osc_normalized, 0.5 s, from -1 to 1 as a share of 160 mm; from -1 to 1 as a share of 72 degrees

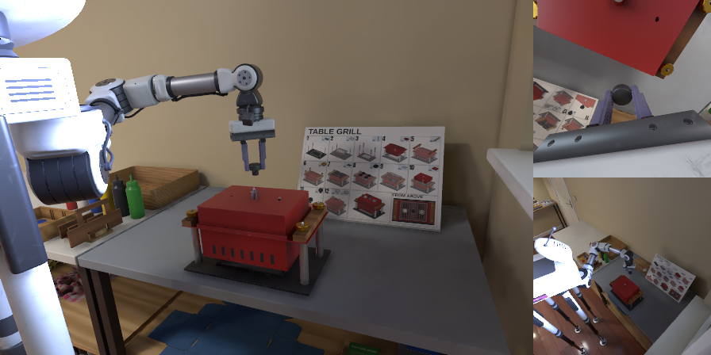R 666 -39 212, 1 0 -100, -78 63 0, 32. Base. Camera 34 -621 423, 73 63 -28, 64 -77 -6

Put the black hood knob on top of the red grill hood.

[-0.479, -0.395, 0.254, 0.000, 0.005, 0.097, 0.99, 0.000, 0.000, 0.000]
